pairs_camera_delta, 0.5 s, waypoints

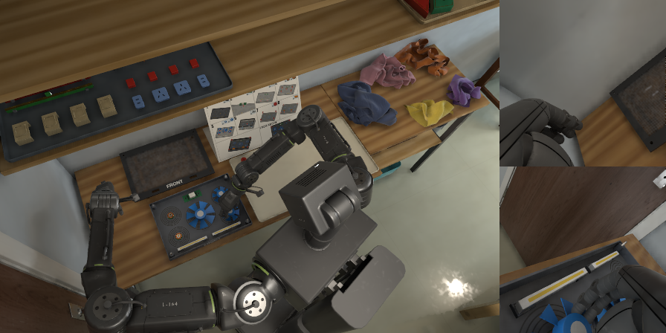R -76 174 1393, -4 47 88, -70 62 -36, 29, tips 13 18 104, 20 59 105, 5 60 105, -8 35 48, -18 34 43. L -430 106 1146, -4 47 88, 50 78 -39, 81, tips 13 10 103, 18 -89 104, 3 -90 105, -11 -90 102, -24 -88 86. Base. Camera 1362, 4 -47 -88

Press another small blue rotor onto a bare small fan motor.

R: position x=+0 y=+4 z=+7 rotation rx=-0.6 ry=-1.1 rz=+0.5 grip=-15 thumb thumb_x=+1 thumb_y=+11 thumb_z=-3 index index_x=+0 index_y=-5 index_z=-1 middle middle_x=+0 middle_y=-5 middle_z=-2 ring ring_x=+0 ring_y=+0 ring_z=+0 little little_x=+0 little_y=+0 little_z=+0 | L: position x=+0 y=+0 z=+0 rotation rx=+0.0 ry=-0.1 rz=+0.0 | base forward=+0 left=+0 turn_left=+0.0
